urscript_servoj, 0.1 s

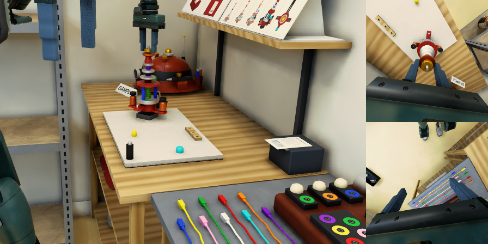R joints 116 46 -93 114 -67 97 -111, 381 -169 1176, 0 0 -100, 0 100 0, 110. L joints 49 104 -64 70 104 -80 33, 248 714 1035, 0 0 -100, -92 39 0, 38. Torso joints 468. Base. Camera 659 -739 1273, -18 93 -32, 98 20 4
servoj([2.0201, 0.8071, -1.6255, 1.9934, -1.1754, 1.6885, -1.9399]) # right
rq_move(0) # right
servoj([0.8539, 1.8222, -1.1143, 1.2180, 1.8145, -1.3994, 0.5811]) # left
rq_move(167) # left
set_torso([0.468])
set_base([0.000, 0.000, 0.0000])

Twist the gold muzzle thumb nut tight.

servoj([2.0218, 0.8056, -1.6244, 1.9907, -1.1733, 1.6907, -1.9405]) # right
servoj([0.8730, 1.8193, -1.1212, 1.2188, 1.8020, -1.4085, 1.0557]) # left
set_torso([0.467])
set_base([0.000, 0.000, 0.0002])
